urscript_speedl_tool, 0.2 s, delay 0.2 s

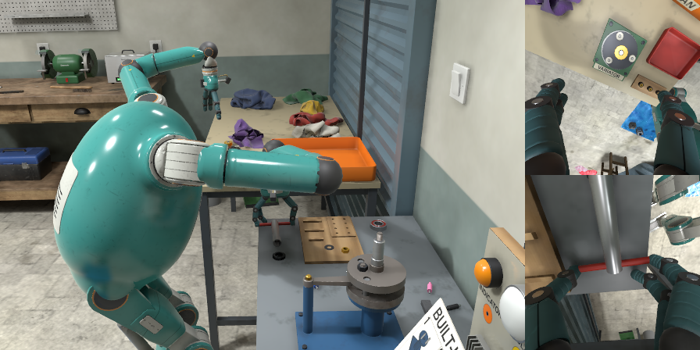R 24 706 1315, 0 100 -1, -100 0 5, 82, tips 0 -54 145, 12 57 146, -12 34 146. L -208 473 1810, 1 100 0, 39 0 -92, 126, tips 0 75 145, 12 -74 147, -12 -74 147. Base. Camera 726, -1 38 92, 100 2 0

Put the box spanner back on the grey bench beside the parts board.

speedl(in_tool([0.000, 0.000, 0.000, 0.00, 0.00, 0.00]), a=5) # right
rq_move(81) # right
set_thumb([0.000, -0.090, -0.003]) # right
set_index([0.000, 0.132, 0.000]) # right
set_middle([0.000, 0.012, 0.000]) # right
speedl(in_tool([0.000, 0.000, 0.000, 0.00, 0.00, 0.00]), a=5) # left
rq_move(0) # left
set_thumb([0.000, 0.000, 0.000]) # left
set_index([0.000, 0.000, 0.000]) # left
set_middle([0.000, 0.000, 0.000]) # left
set_base([0.000, 0.000, 0.00])
